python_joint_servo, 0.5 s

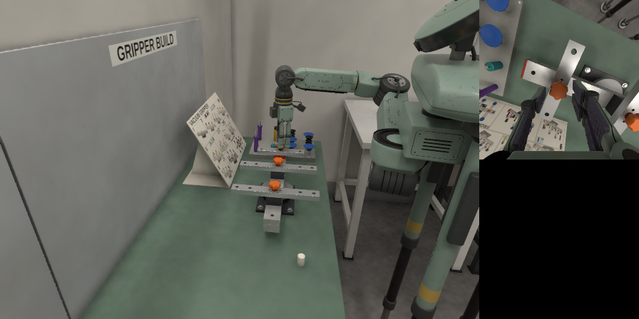R joints 94 112 -78 106 -66 95 164, 591 -268 166, 0 0 -100, -53 85 0, 47. Torso joints 610. Base. Camera 355 824 644, 31 -84 -45, -94 -35 -1
arm.servo_j([1.639, 1.954, -1.366, 1.853, -1.146, 1.651, 2.859])
arm.gripper.move(0.047)
torso.move(0.610)
base.move(0.000, 0.000, 0.000)

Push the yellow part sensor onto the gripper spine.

arm.servo_j([1.624, 1.955, -1.298, 1.806, -1.130, 1.729, 2.858])
